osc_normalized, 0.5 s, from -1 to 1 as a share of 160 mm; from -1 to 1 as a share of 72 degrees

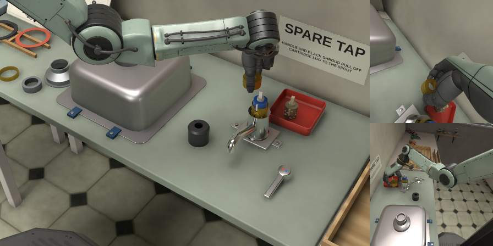R 607 -364 114, 1 -1 -100, 91 42 0, 41, tips 20 24 149, 31 84 150, 8 84 150, -14 50 71. Camera -339 -881 974, 57 45 -69, 61 -79 -1

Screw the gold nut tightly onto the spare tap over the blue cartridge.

[-0.353, -0.348, 0.425, -0.002, -0.001, 0.072, 0.55, 0.000, 0.000, 0.000, 0.000, 0.000, 0.000, 0.000, 0.000, 0.000, 0.000, 0.006, -0.015]
